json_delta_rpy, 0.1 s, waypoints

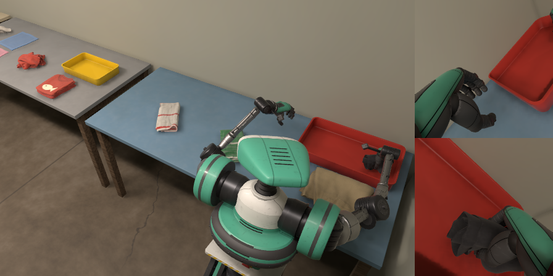R 757 -315 51, 3 0 -100, 100 7 3, 14, tips 14 26 124, 21 55 126, 4 54 126, -13 49 122, -28 50 109. L 662 148 209, 28 -13 -95, -86 40 -31, 45, tips 15 -17 124, 21 -77 126, 4 -76 125, -13 -77 121, -28 -79 109. Base. Camera -613 -234 1296, 60 41 -68, 54 -84 -3

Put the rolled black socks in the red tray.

{"right": {"position": {"x": -0.4, "y": -0.7, "z": -9.0}, "rotation": {"roll": 0.1, "pitch": 0.6, "yaw": -0.1}, "grip": 0.01, "thumb": {"thumb_x": 1.0, "thumb_y": 3.8, "thumb_z": -0.5}, "index": {"index_x": 0.2, "index_y": -1.5, "index_z": -0.5}, "middle": {"middle_x": 0.2, "middle_y": -0.8, "middle_z": -0.4}, "ring": {"ring_x": 0.1, "ring_y": -0.5, "ring_z": -0.2}, "little": {"little_x": 0.1, "little_y": 0.0, "little_z": 0.0}}, "left": {"position": {"x": 0.0, "y": 0.2, "z": -1.0}, "rotation": {"roll": 0.0, "pitch": -0.1, "yaw": 0.0}, "grip": 0.47, "thumb": {"thumb_x": 0.1, "thumb_y": 0.3, "thumb_z": 0.1}, "index": {"index_x": 0.6, "index_y": -0.9, "index_z": -0.5}, "middle": {"middle_x": 0.2, "middle_y": 0.0, "middle_z": -0.1}, "ring": {"ring_x": 0.0, "ring_y": -0.1, "ring_z": 0.0}, "little": {"little_x": 0.0, "little_y": -0.1, "little_z": 0.0}}, "base": {"forward": 0.0, "left": -0.2, "turn_left": 0.0}}
